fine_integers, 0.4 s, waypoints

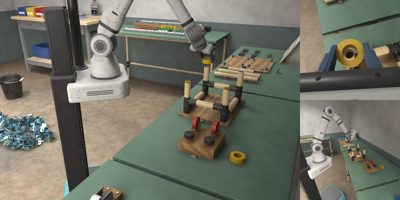R 591 -45 214, 54 44 -71, 62 -78 -1, 48. Base. Camera 26 -1390 614, 17 90 -40, 98 -19 -2
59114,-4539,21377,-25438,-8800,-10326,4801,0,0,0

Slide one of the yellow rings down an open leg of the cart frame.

59427,-3553,19749,-25442,-8787,-10338,4024,24,0,-1
